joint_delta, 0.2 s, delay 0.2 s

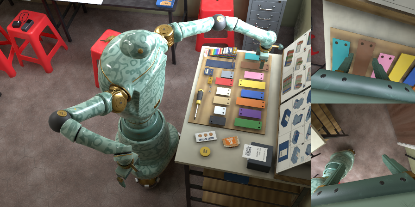R joints 35 125 -32 124 140 -83 36, 317 -474 228, 0 0 -100, 0 -100 0, 110. L joints 99 54 -112 45 131 -87 -149, 556 562 53, -1 0 -100, 29 -96 -1, 56. Torso joints 261. Base. Camera 871 -901 1701, -36 45 -82, 85 51 -9

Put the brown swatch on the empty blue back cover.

L484490506484499510485500 B500500500
